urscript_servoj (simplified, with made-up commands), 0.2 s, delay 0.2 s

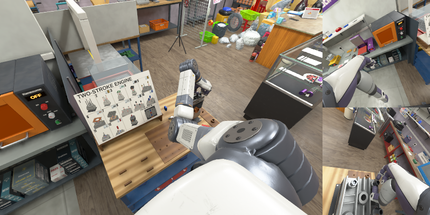R joints 37 16 49 74 -54 -97 67, 404 -666 241, 0 1 -100, -64 -77 -1, 11, tips 17 28 107, 17 65 108, 7 44 67, -10 41 59, -22 39 53. L joints -13 67 52 118 85 -95 16, 396 466 514, 0 -17 -98, -100 -1 0, 96, tips 15 12 123, 21 -106 124, 4 -106 125, -13 -107 122, -28 -104 102. Torso joints 905. Base. Head -44 47. Camera 108 -55 816, 49 -48 -73, -70 -72 0
right: servoj([0.6377, 0.2705, 0.8541, 1.2948, -0.9468, -1.6877, 1.1699])
right: rq_move(225)
right: set_thumb([0.017, 0.028, 0.107])
right: set_index([0.017, 0.065, 0.108])
right: set_middle([0.007, 0.044, 0.067])
right: set_ring([-0.010, 0.041, 0.059])
right: set_little([-0.022, 0.039, 0.053])
left: servoj([-0.2270, 1.1718, 0.9086, 2.0514, 1.4769, -1.6527, 0.2781])
left: rq_move(0)
left: set_thumb([0.015, 0.012, 0.123])
left: set_index([0.021, -0.106, 0.124])
left: set_middle([0.004, -0.106, 0.125])
left: set_ring([-0.013, -0.107, 0.122])
left: set_little([-0.028, -0.104, 0.102])
set_torso([0.905])
set_base([0.000, 0.000, 0.0000])
set_head([-0.7696, 0.8189])

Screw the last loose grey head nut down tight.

right: servoj([0.3480, 0.2831, 0.8827, 1.6199, -0.3086, -1.4414, 0.3080])
right: rq_move(228)
right: set_middle([0.006, 0.043, 0.073])
right: set_ring([-0.010, 0.040, 0.064])
right: set_little([-0.021, 0.039, 0.058])
left: servoj([-0.2260, 1.1739, 0.9086, 2.0510, 1.4783, -1.6531, 0.2795])
set_base([0.000, 0.000, 0.0002])
